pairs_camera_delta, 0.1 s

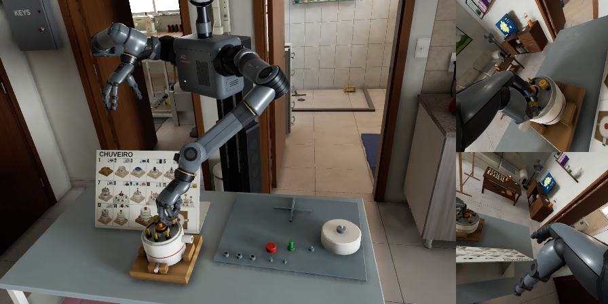R -373 -184 1288, 8 87 48, -66 41 -63, 96, tips 17 -13 122, 29 106 123, 6 107 125, -18 107 121. L -182 210 1143, 8 87 48, 73 -38 57, 10, tips 17 -34 123, 25 -59 124, 6 -62 125, -14 -43 56. Camera 1717, -8 -87 -48

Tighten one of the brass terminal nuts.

R: position x=+0 y=-1 z=+0 rotation rx=+0.0 ry=+0.0 rz=+0.0 | L: position x=-2 y=+0 z=-1 rotation rx=-1.7 ry=-17.2 rz=-9.4 grip=+1 thumb thumb_x=+0 thumb_y=+0 thumb_z=+0 index index_x=+0 index_y=+0 index_z=+0 middle middle_x=+0 middle_y=-1 middle_z=+0 ring ring_x=+0 ring_y=+0 ring_z=+0
